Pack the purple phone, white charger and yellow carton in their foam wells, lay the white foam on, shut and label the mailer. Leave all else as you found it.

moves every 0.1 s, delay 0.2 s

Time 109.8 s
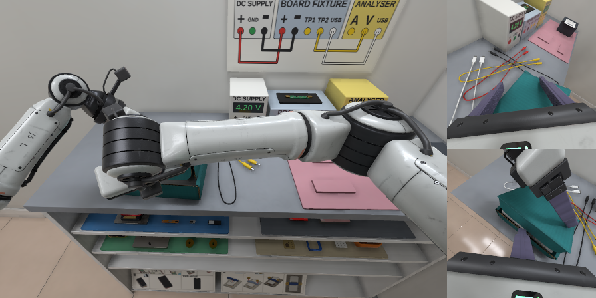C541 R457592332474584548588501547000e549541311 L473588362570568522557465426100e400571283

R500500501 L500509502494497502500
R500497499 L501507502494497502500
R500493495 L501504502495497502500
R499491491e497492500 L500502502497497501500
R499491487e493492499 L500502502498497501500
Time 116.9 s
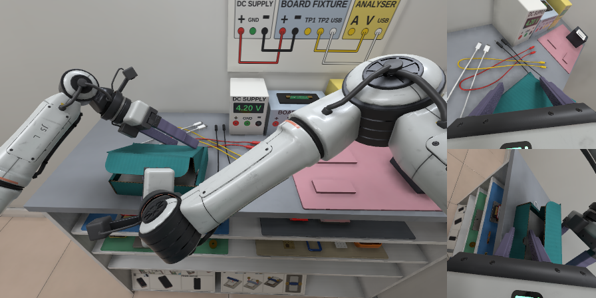C541 R453598334455557569505425566039e548527310 L474590365568571519566452443100e403569286

hold
R500502500
R500503500
R501503500
R501502500e498497499
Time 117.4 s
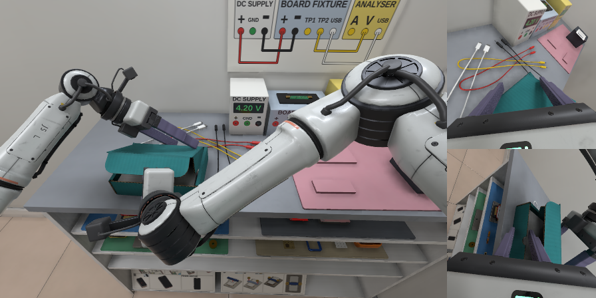C541 R453598334455556569505424565039e547527310 L474590365568571519566452443100e403569286

R501502500e498496499
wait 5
R501502500
hold
hold
R501499500
R501497500
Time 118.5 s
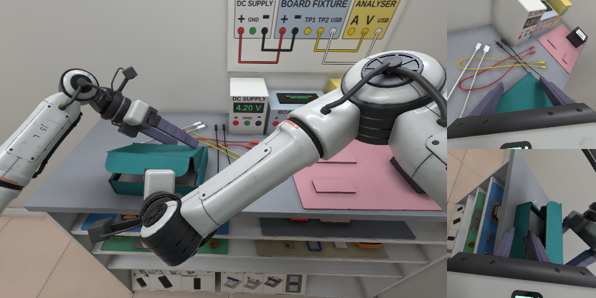C541 R453598334455556569505424565039e547526310 L474590365568571519566452443100e403569286

hold
hold
hold
R500497498504500500500 L499500500
R500495496508500499500 L498500500501501500500
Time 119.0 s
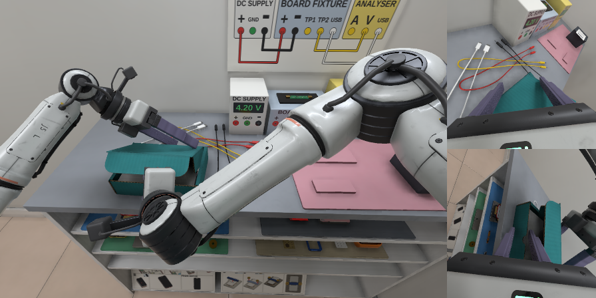C541 R454598334455556569505424565039e547526310 L474590365568571519566452443100e403569286

R499494492508500499500
R500493489507500499500 L499501500500500500500
R501490485
R501489482501500501496
R502488483499502503500
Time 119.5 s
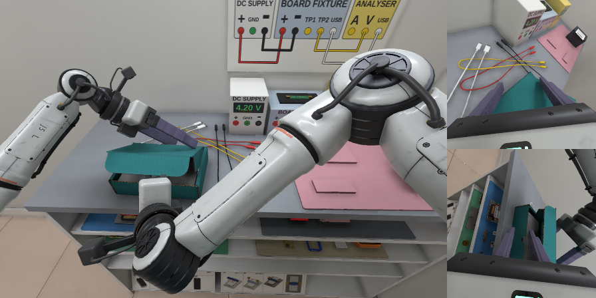C541 R454595330455549575504417556039e543526309 L473590365568571519566452442100e403569286

R503489484497504505488
R505491487494507509500
R506493491493509512480
R507493493492510513500
R506493493492510513496
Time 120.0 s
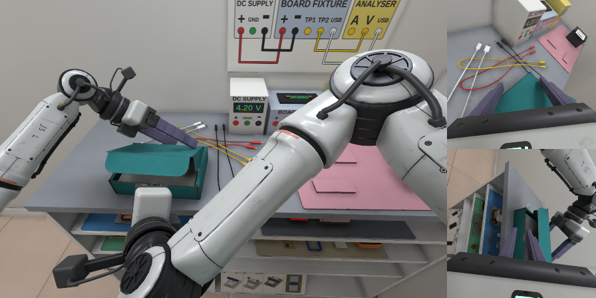C541 R456589321456548576517422560019e542526309 L473590365568571519566452442100e403569286

R504493495492510513500
R501494498493510513497
R499494500493510513500e499507500
R498494502492511513500e498501500
R497494503492510513500e497496499
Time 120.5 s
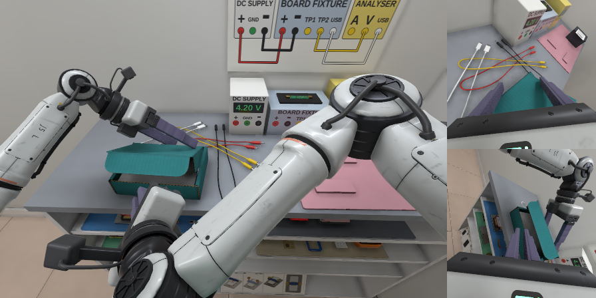C541 R457584319458549577549441564012e544532310 L473589365568571519566452442100e403569286

R497494502493510513496e496493499
R497494502493510513500e498498500
R496493502492510513495e497500499
R497494502492510513500e499502500
R497494503492510513500e498501499
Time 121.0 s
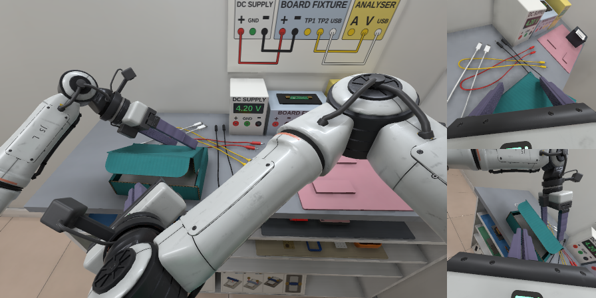C541 R456582320461550577571463560000e543532310 L473590365568571519566452442100e403569286

R498494505492510513500e501502500
R498496506493509513500
R500497508493509512500e504502501
R501499509494508510500e504496501
R500499506497505506500e501495500
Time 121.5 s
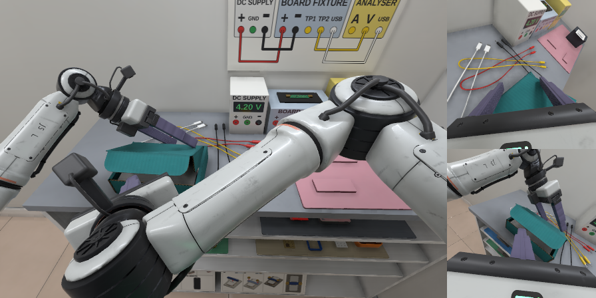C541 R455578323463553576588494547000e544533310 L473589365568571519566452442100e403569286

hold
hold
hold
R501499504
R501499509
R501499511
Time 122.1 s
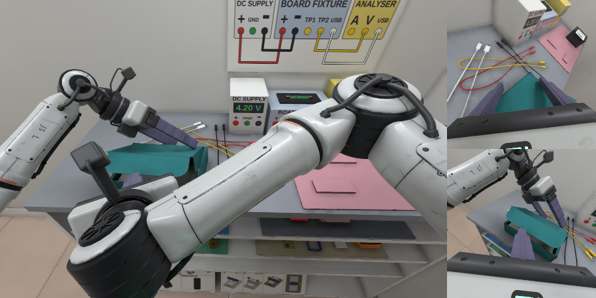C541 R455579325463553577590500543000e544532310 L473590365568571519566452442100e403569286

R501501511
R501503512
R502506513
R502508513
R502508512
